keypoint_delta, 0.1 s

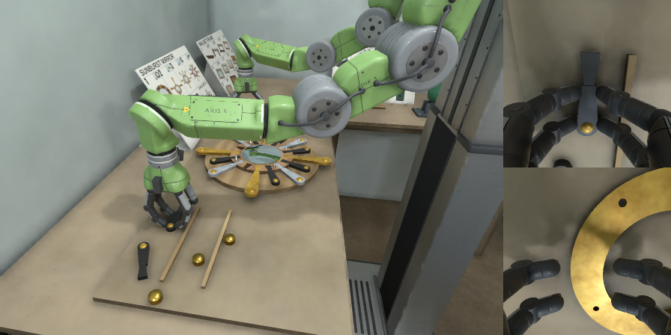R -23 462 1193, 0 100 0, 99 0 14, 45, tips 19 -31 131, 18 30 131, -18 31 130, -18 -31 130. L -180 467 546, 1 100 0, 98 -1 -18, 13, tips 19 15 145, 18 -14 145, -18 -17 146, -18 18 146. Base. Camera 1304, 0 52 85, 100 0 0

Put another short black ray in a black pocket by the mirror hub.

R500500500495501499504501500t500500500i500500500m500500500r500500500 L499496500488501502514501497t500486493i500520490m500525488r500475488 B500500500
